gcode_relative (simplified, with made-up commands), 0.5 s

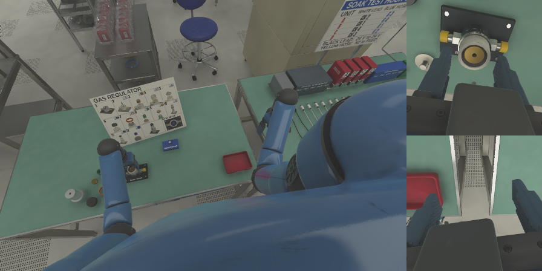R 386 -496 177, 0 0 -100, 0 -100 0, 94. L 488 194 92, 0 0 -100, -17 -99 0, 56. Base. Camera 92 -26 916, 45 -19 -87, -39 -92 0

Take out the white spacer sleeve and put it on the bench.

T2 G91 G1 X1.0 Y-0.4 Z-20.6
